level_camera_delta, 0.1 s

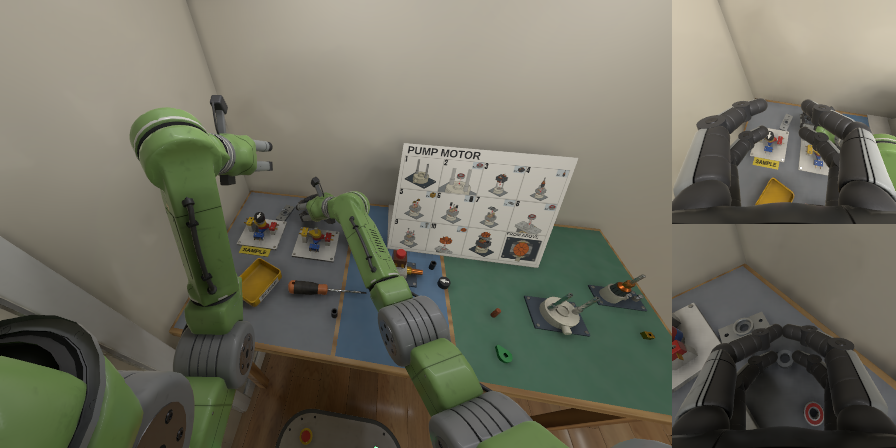R -96 594 610, -53 57 62, 76 0 65, 0, tips 18 -8 143, 18 6 142, -18 17 146, -18 -16 146. L -184 312 470, 0 57 82, 100 0 0, 37, tips 18 26 147, 18 -27 147, -18 -27 147, -18 27 147. Base. Camera 625, 0 75 67, 100 0 0

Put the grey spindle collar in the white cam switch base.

R500482500t500500500i500499500m500487495r500512496 L500500500500500500501t500500500i500500500m500500500r500501500 B500500500
